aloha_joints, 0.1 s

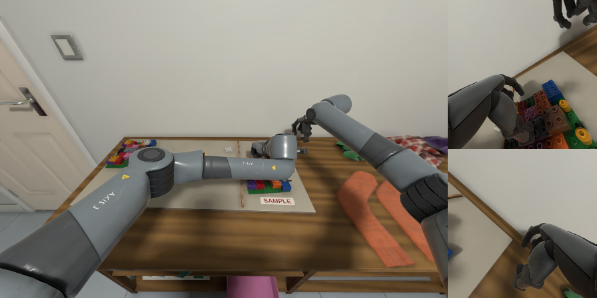R joints 65 53 -50 66 68 -61 16, 767 -318 102, 0 0 -100, 99 13 0, 22, tips 17 20 108, 26 73 109, 6 44 75, -13 40 66. L joints 83 12 -82 75 38 -87 102, 643 -127 60, 16 4 -99, -94 -28 -17, 38, tips 17 -10 117, 27 -85 119, 6 -43 75, -13 -40 67. Torso joints 537. Base. Head 3 38. Camera 135 5 506, 79 4 -61, 5 -100 0
[1.456, 0.212, -1.435, 1.312, 0.668, -1.515, 1.778, 0.40, 0.017, -0.010, 0.117, 0.027, -0.085, 0.119, 0.006, -0.043, 0.075, -0.013, -0.040, 0.067, 1.131, 0.933, -0.871, 1.147, 1.181, -1.057, 0.282, 0.23, 0.017, 0.020, 0.108, 0.026, 0.073, 0.109, 0.006, 0.044, 0.075, -0.013, 0.040, 0.066, 0.537, 0.000, 0.000, 0.000, 0.050, 0.656]

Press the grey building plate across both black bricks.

[1.464, 0.216, -1.429, 1.327, 0.664, -1.536, 1.778, 0.48, 0.019, -0.002, 0.119, 0.027, -0.085, 0.119, 0.006, -0.043, 0.075, -0.013, -0.040, 0.067, 1.131, 0.937, -0.870, 1.153, 1.181, -1.059, 0.284, 0.23, 0.017, 0.020, 0.108, 0.026, 0.073, 0.109, 0.006, 0.044, 0.074, -0.013, 0.040, 0.067, 0.537, 0.000, 0.000, 0.000, 0.049, 0.656]
